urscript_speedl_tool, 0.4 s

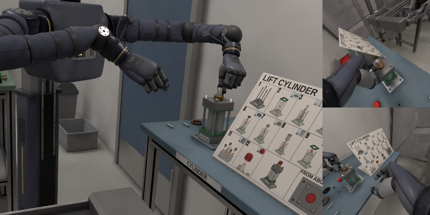R 16 221 1054, 48 71 52, 74 0 -68, 11, tips 15 28 124, 15 65 125, 6 43 74, -10 40 66, -21 39 59. L 229 258 1219, -20 98 -5, -21 1 98, 1, tips 15 -35 124, 16 -57 125, 7 -45 63, -10 -43 56, -22 -41 51. Base. Camera 427, 2 26 97, 100 -9 0

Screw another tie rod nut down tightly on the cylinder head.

speedl(in_tool([0.000, 0.000, 0.000, 0.00, 0.00, 0.00]), a=5) # right
rq_move(224) # right
set_thumb([0.000, 0.000, 0.000]) # right
set_index([0.000, 0.000, 0.000]) # right
set_middle([0.000, 0.000, 0.000]) # right
set_ring([0.000, 0.000, 0.000]) # right
set_little([0.000, 0.000, 0.000]) # right
speedl(in_tool([0.001, 0.002, -0.003, 0.05, 0.01, -0.25]), a=5) # left
rq_move(255) # left
set_thumb([-0.001, 0.011, 0.004]) # left
set_index([-0.003, -0.012, 0.005]) # left
set_middle([0.000, 0.000, 0.000]) # left
set_ring([0.000, 0.000, 0.000]) # left
set_little([0.000, 0.000, 0.000]) # left
set_base([0.000, 0.000, 0.000])
